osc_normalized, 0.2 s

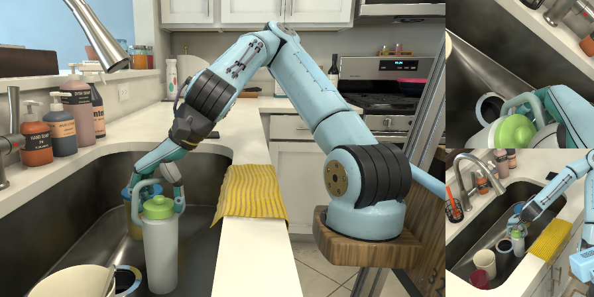R 644 -26 184, -5 0 -100, 99 -9 -5, 59, tips 16 10 124, 21 83 125, 3 84 125, -12 78 121, -27 78 109. Camera 477 525 452, 7 -96 -26, -100 -8 0

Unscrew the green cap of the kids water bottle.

[0.001, -0.004, 0.005, 0.001, 0.001, -0.194, -0.42, 0.000, -0.046, 0.000, -0.002, 0.036, 0.000, 0.006, 0.041, -0.003, 0.000, 0.053, 0.000, 0.000, 0.043, 0.000]
